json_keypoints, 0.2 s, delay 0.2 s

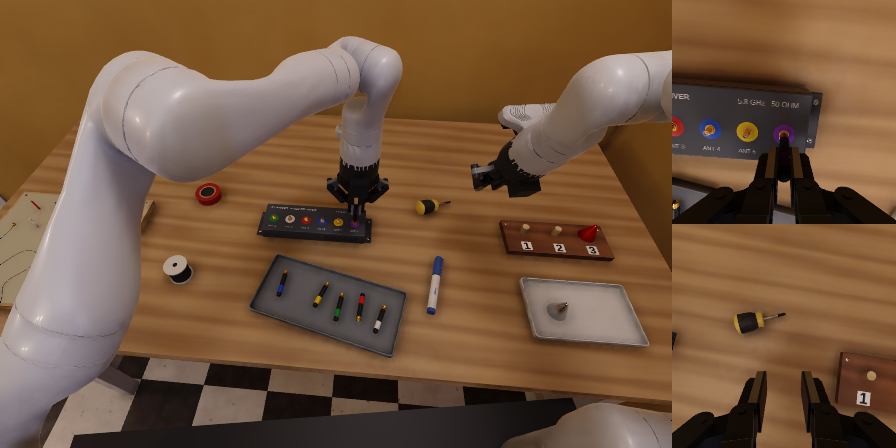R 500 -330 192, 45 0 -89, 1 -100 0, 27. L 541 -80 97, 0 0 -100, -7 -100 0, 8. Camera 50 -4 670, 61 -4 -79, -7 -100 0
{"right": {"points": [446.0, -330.2, 299.7, 499.3, -306.0, 192.4, 499.8, -353.4, 192.4]}, "left": {"points": [540.5, -80.3, 217.5, 539.9, -94.1, 97.4, 542.0, -65.7, 97.5]}}

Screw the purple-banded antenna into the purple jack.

{"right": {"points": [446.1, -330.3, 299.6, 499.5, -306.1, 192.3, 500.0, -353.5, 192.3]}, "left": {"points": [541.3, -79.8, 217.7, 535.3, -90.9, 97.6, 548.3, -68.6, 97.7]}}
